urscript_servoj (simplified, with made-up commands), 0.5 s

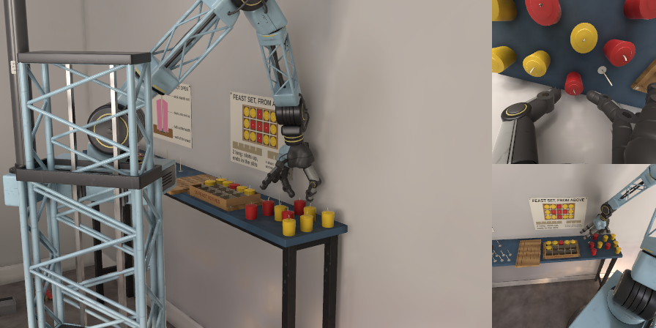R joints 78 38 38 122 -51 21 -67, 490 -418 70, 21 -8 -97, 42 91 2, 47, tips 0 -36 176, 30 125 157, 0 34 178, -30 124 158. Torso joints 495. Camera -1497 -779 609, 94 26 -22, 26 -97 0
servoj([1.3662, 0.6716, 0.6665, 2.1268, -0.8819, 0.3744, -1.1721])
rq_move(177)
set_thumb([0.000, -0.036, 0.176])
set_index([0.030, 0.125, 0.157])
set_middle([0.000, 0.034, 0.178])
set_ring([-0.030, 0.124, 0.158])
set_torso([0.495])

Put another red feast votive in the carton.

servoj([1.3244, 0.6940, 0.6130, 2.1254, -0.9165, 0.3373, -1.1397])
rq_move(194)
set_thumb([0.000, -0.032, 0.176])
set_index([0.030, 0.125, 0.156])
set_middle([0.000, 0.029, 0.178])
set_ring([-0.030, 0.125, 0.158])
